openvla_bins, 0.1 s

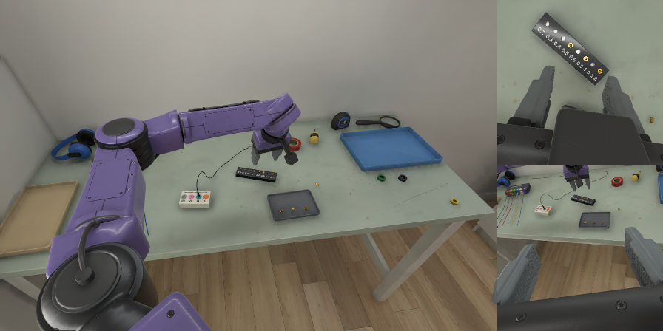R 287 106 249, -41 -24 88, 90 -26 35, 94. L 50 -25 771, -11 47 87, 95 -22 24, 56. Camera 619, 0 -73 -69

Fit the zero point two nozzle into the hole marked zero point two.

128 128 128 128 128 128 255 129 129 131 128 128 128 152
